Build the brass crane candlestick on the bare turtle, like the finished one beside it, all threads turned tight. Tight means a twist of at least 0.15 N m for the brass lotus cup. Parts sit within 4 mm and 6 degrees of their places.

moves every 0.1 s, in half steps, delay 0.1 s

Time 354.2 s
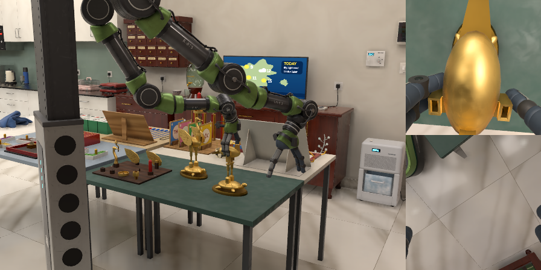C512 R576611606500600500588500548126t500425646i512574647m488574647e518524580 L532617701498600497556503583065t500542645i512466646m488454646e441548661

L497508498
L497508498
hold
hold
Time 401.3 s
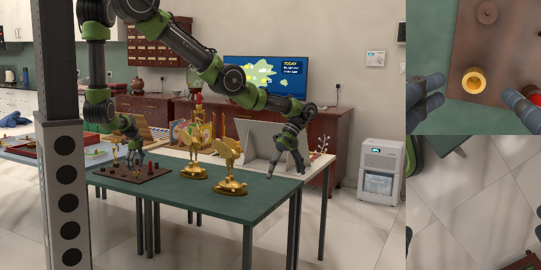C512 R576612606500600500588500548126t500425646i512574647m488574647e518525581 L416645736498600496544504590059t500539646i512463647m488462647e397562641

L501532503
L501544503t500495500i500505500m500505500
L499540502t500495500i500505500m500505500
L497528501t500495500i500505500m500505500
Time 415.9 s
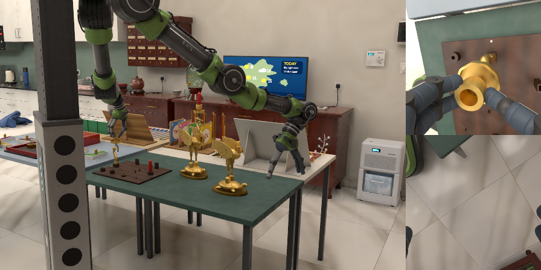C512 R576612607500600500588500548126t500425646i512574647m488574647e518525580 L381617786478596485579527555021t500518643i512481646m488481646e390544700

L502496494501644498500t500478490
L500496493500642500500i500520492
L500496493500642500500
L497496493500642500500
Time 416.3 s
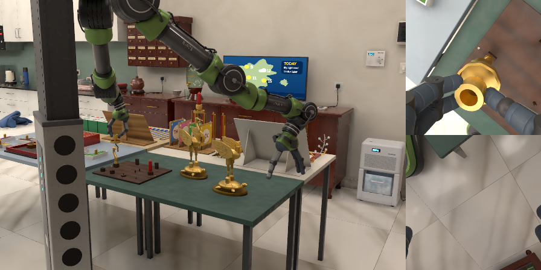C512 R576612606500600500588500548126t500425646i512574647m488574647e518525580 L381617786474596506594527480020t500518643i512481646m488481646e390543702

L497496493498644499500
L497496493498644499500
L496496495498644499500
L496496495500642500500
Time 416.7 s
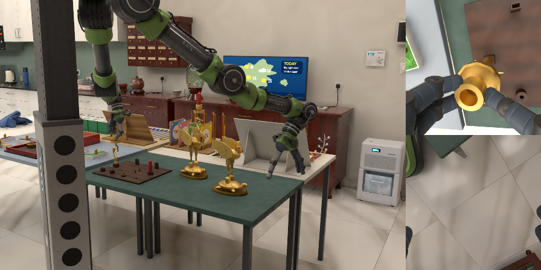C512 R576612606500600500588500548126t500425646i512574647m488574647e518525580 L381617786489597524541526412020t500518643i512481646m488481646e390542703

L495496497500642500500
L495496497500644500500
L497496498500644500500
L497496498500644500500
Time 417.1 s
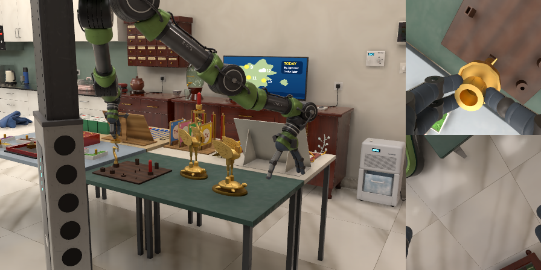C512 R576612606500600500588500548126t500425646i512574647m488574647e518525580 L380617786510596524464526410020t500518643i512481646m488481646e391542704

L497496498501644503500
L496496499501644503500
L497496501502644501500
L497496501500642500500
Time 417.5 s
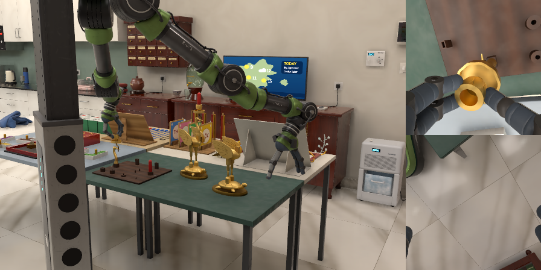C512 R576612606500600500588500548126t500425646i512574647m488574647e518525580 L380617786523597512414526457020t500518643i512481646m488481646e392543702

L499496502500642500500
L499496502502642501500t500478491m500522491
L499496502502644501500
L500496500502644501500
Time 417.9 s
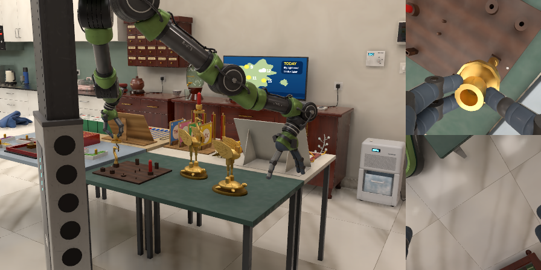C512 R576612606500600500588500548126t500425646i512574647m488574647e518525580 L380617787523596488413526542021t500519644i512481646m488481646e392544701

L502496501502640501500
L502496501502626501500
L500496500500604500500
L498496499501566498500
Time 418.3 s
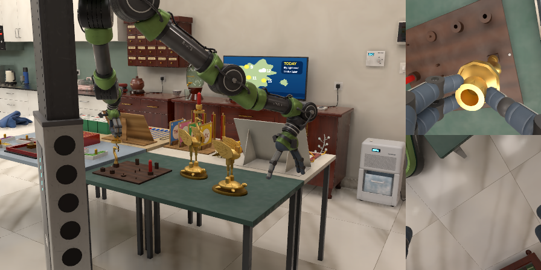C512 R576612606500600500588500548126t500425646i512574647m488574647e518525580 L381617787510597476461526588021t500519644i512482646m488481646e392545699

L499496497501534498500
hold
hold
hold
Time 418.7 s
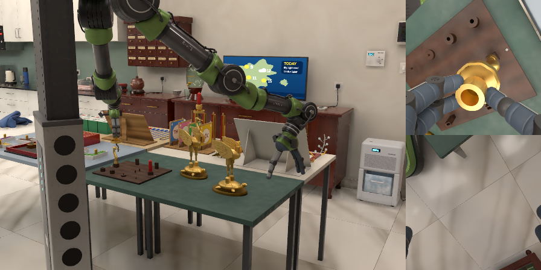C512 R576612606500600500588500548126t500425646i512574647m488574647e518525580 L381617787508597476469526592021t500519644i512482646m488481646e391545699

hold
L499496497500496500500t500488496i500510497m500511497
L498496496500488500500t500501500i500501500m500501500
L498496496500466500500t500501500i500499500m500499500
L496496495500440500500t500502500i500497500m500497500
L496498495500406500500t500502500i500496500m500496500
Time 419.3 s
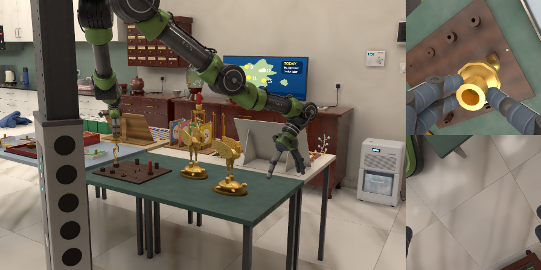C512 R576612606500600500588500548126t500425646i512574647m488574647e518525580 L380617787512597477455526585025t500522645i512480646m488479647e391545699

L495498494500382500500t500503500
L495498494500366500500i500498500
L496498492500358500500
L497498493500356500500t500501500i500498500m500498500
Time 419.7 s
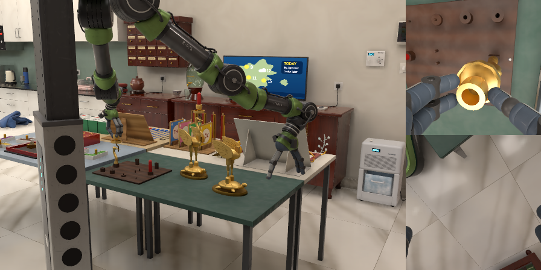C512 R576612606500600500588500548126t500425646i512574647m488574647e518525580 L380617786525596490410526535031t500524645i512477646m488476647e392545700

L499498494500356500500t500502501
L499496494499356502500i500498501m500498500
L500496493499358502500
L500496493499358502500t500501500i500499500
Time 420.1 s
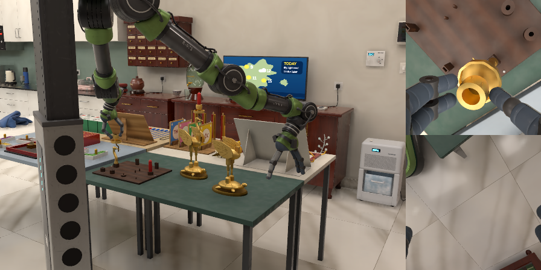C512 R576612606500600500588500548126t500425646i512574647m488574647e518525580 L380617786525596509409526467035t500526645i512475647m488475647e392543702

L502498494500358500500
L502498494500356500500
L503498495498356499500
L503496495498356499500
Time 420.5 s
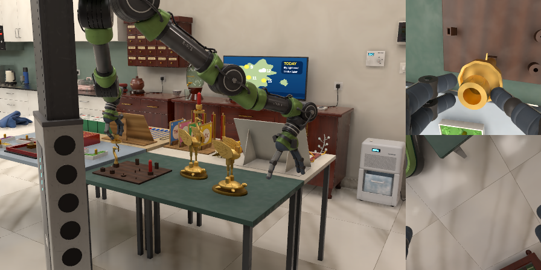C512 R576612606500600500588500548126t500425646i512574647m488574647e518525580 L381617786510596524462526411036t500527645i512474646m488474647e391542703

L504496498498358499500
L504498498500358500500
L504498498500358500500
L504498498500356500500
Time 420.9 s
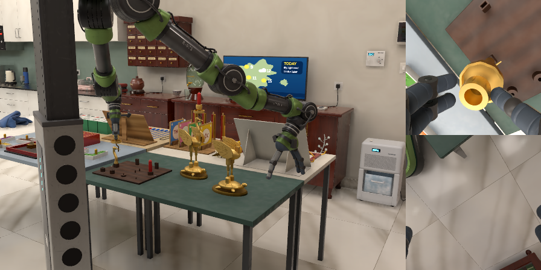C512 R576612606500600500588500548126t500425646i512574647m488574647e518525580 L381617786489596524539526412036t500527645i512474646m488474647e390542704

L501498498501356498500
L502498501501356498500
L499498502501356498500
L501496503501356498500
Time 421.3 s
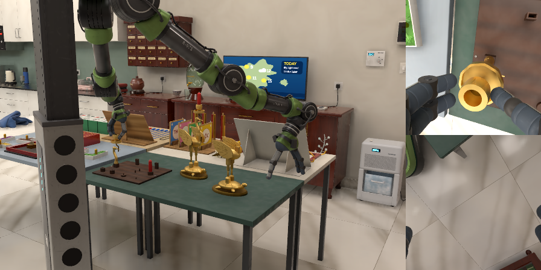C512 R576612606500600500588500548126t500425646i512574647m488574647e518525580 L381617786475596509591527469036t500527645i512474646m488474647e390543702

L499498502501356498500
L500498500501358498500
L497498501501358498500
L496496499500358500500
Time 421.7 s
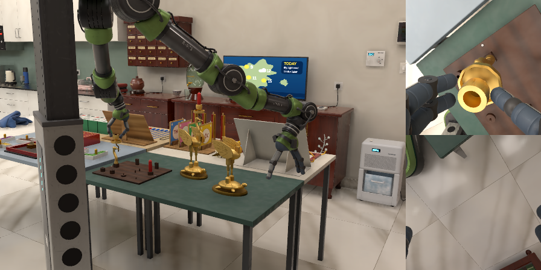C512 R576612606500600500588500548126t500425646i512574647m488574647e518525580 L381617787478596485580526554036t500527645i512474646m488474647e390544701

L496496499500360500500
L497498501502374501500
L497498501503396499500
L500498500503434499500
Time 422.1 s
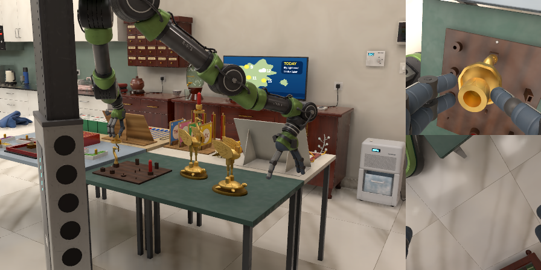C512 R576612606500600500588500548126t500425646i512574647m488574647e518525580 L381617787492596475529527592036t500527645i512474646m488474647e391545700

L499498497503466499500
hold
hold
hold
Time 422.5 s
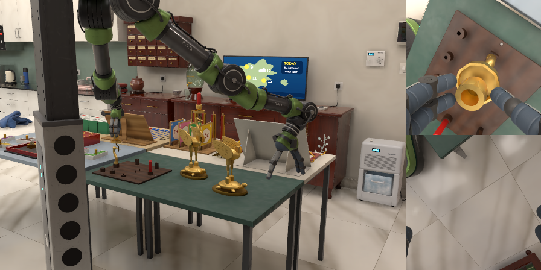C512 R576612606500600500588500548126t500425646i512574647m488574647e518525580 L381617787498597475508525596036t500527645i512474646m488474647e391545699

hold
L499496497500504500500t500492500i500508500m500509500
L501496498499512502500t500497500i500501500m500502500
L501498498499534502500t500489497i500508498m500509498
L502498497500562500500t500495500i500505500m500506500
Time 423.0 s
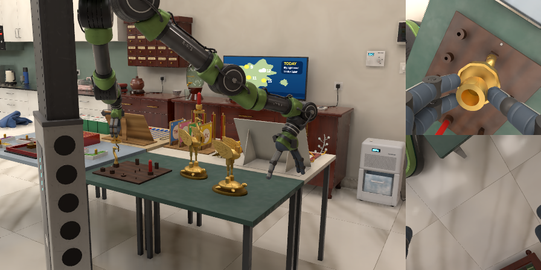C512 R576612606500600500588500548126t500425646i512574647m488574647e518525580 L381617787494597475518526595024t500520645i512479646m488479646e391545699

L503498495498594499500t500501501i500504501m500501500
L503498495498618499500t500494498i500504499m500506498
L503500495500634500500t500483492i500511495m500513494
L502500494501642498500t500473487i500518492m500520492
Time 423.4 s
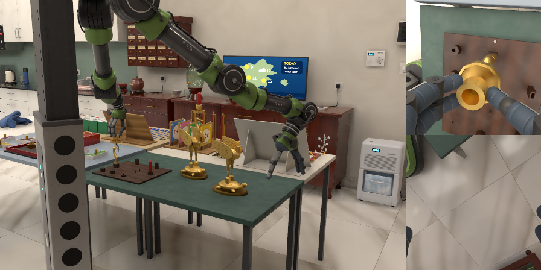C512 R576612606500600500588500548126t500425646i512574647m488574647e518525580 L381617786481596480566527570022t500520644i512481646m488480646e391544700

L502498494501644498500t500476488m500520492
L500496493501644498500t500476489i500519493m500521492
L500496493500644500500t500477490
L497496493500642500500
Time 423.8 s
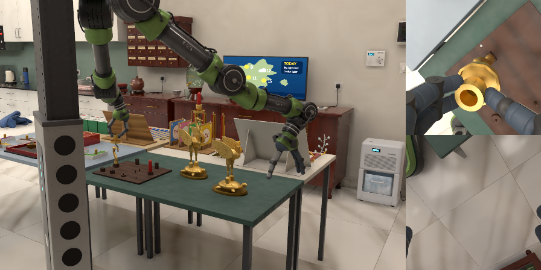C512 R576612606500600500588500548126t500425646i512574647m488574647e518525580 L381617786473596501596527499020t500518643i512481646m488480646e390544701

L497496493498642499500
L497496493498642499500
L497496493498644499500
L496496495500644500500
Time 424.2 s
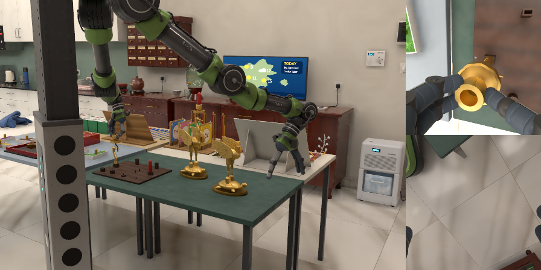C512 R576612606500600500588500548126t500425646i512574647m488574647e518525580 L381617786482597519565526429021t500518644i512481646m488480646e390542703

L496496495500644500500
L495496497500642500500
L497496498500642500500
L497496498500644500500
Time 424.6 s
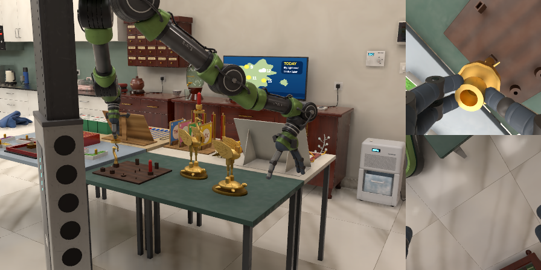C512 R576612606500600500588500548126t500425646i512574647m488574647e518525580 L380617786503596526493526404021t500518644i512482646m488480646e390542704

L496496499500644500500
L496498499501644503500
L496496499502644501500
L498496499502644501500
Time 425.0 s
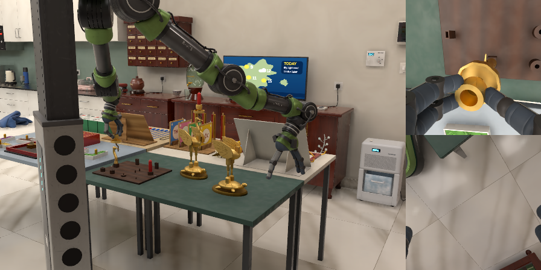C512 R576612607500600500588500548126t500425646i512574647m488574647e518525580 L380617786521596516425526440021t500518644i512482646m488480646e391542703

L497496501500644500500
L499496502502644501500
L499496502502642501500
L500496500502642501500
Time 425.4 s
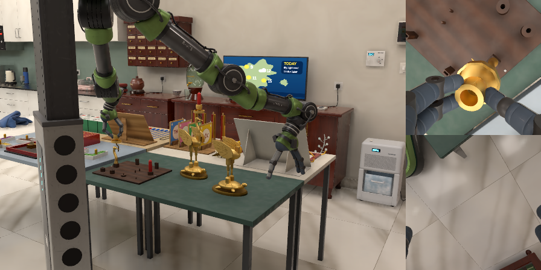C512 R576612607500600500588500548126t500425646i512574647m488574647e518525580 L380617787526596495405527514021t500518644i512482646m488480646e392544702

L500496500502642501500
L502496501502640501500
L502496501502626501500
L500496500502604501500
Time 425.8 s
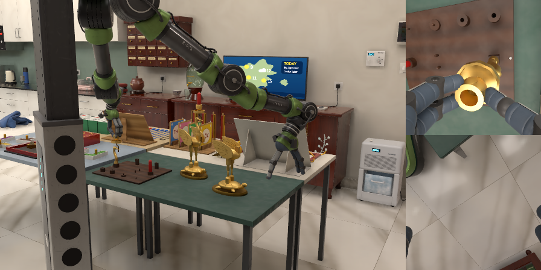C512 R576612606500600500588500548126t500425646i512574647m488574647e518525580 L381617787515596478443526578020t500518644i512482646m488480646e392545700

L498496499501566498500
L498496499501534498500
hold
hold
